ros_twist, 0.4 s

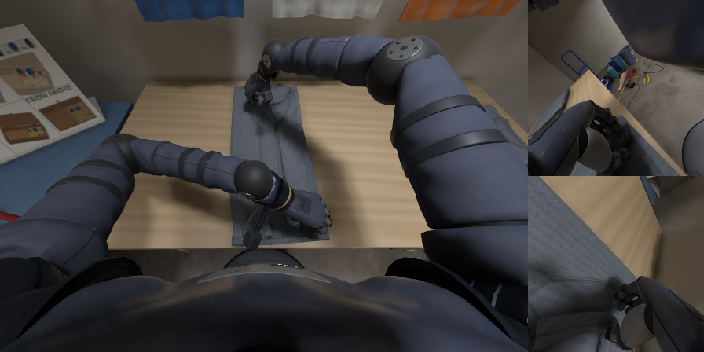R 710 8 840, 35 -31 -89, 23 94 -24, 30, tips 15 24 124, 21 69 125, 4 70 125, -13 70 122, -28 72 109. L 230 -112 829, -3 -18 -98, 23 96 -18, 30, tips 15 -24 124, 21 -69 125, 4 -70 125, -12 -70 122, -27 -72 109. Base. Head 0 60. Camera 117 0 1292, 50 0 -87, 0 -100 0

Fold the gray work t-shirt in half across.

right_twist: {linear: {x: 0.000, y: -0.012, z: 0.014}, angular: {x: 0.06, y: 0.01, z: -0.04}}
right_gripper: {position: 0.030}
right_thumb: {thumb_x: 0.000, thumb_y: 0.000, thumb_z: 0.000}
right_index: {index_x: 0.000, index_y: 0.000, index_z: 0.000}
right_middle: {middle_x: 0.000, middle_y: 0.000, middle_z: 0.000}
right_ring: {ring_x: 0.000, ring_y: 0.000, ring_z: 0.000}
right_little: {little_x: 0.000, little_y: 0.000, little_z: 0.000}
left_twist: {linear: {x: 0.000, y: 0.001, z: 0.002}, angular: {x: 0.09, y: 0.00, z: 0.00}}
left_gripper: {position: 0.030}
left_thumb: {thumb_x: 0.000, thumb_y: 0.000, thumb_z: 0.000}
left_index: {index_x: 0.000, index_y: 0.000, index_z: 0.000}
left_middle: {middle_x: 0.000, middle_y: 0.000, middle_z: 0.000}
left_ring: {ring_x: 0.000, ring_y: 0.000, ring_z: 0.000}
left_little: {little_x: 0.000, little_y: 0.000, little_z: 0.000}
cmd_vel: {linear: {x: 0.000, y: 0.000}, angular: {z: 0.000}}
head: {pan: 0.00, tilt: 0.00}
